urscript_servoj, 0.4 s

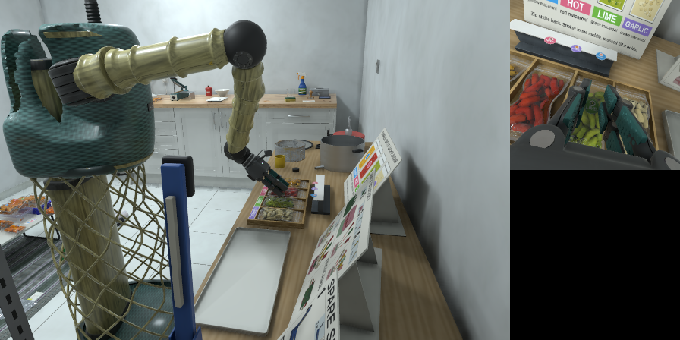R joints 103 14 37 121 30 76 144, 679 -61 86, 74 -15 -65, -20 -98 0, 24. Torso joints 772. Camera 610 -1231 599, -2 94 -35, 100 1 -4
servoj([1.7952, 0.2517, 0.6441, 2.1136, 0.5192, 1.3296, 2.5159])
rq_move(201)
set_torso([0.772])

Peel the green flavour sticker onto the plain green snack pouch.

servoj([1.7860, 0.2492, 0.6428, 2.1072, 0.5141, 1.3305, 2.5182])
rq_move(202)
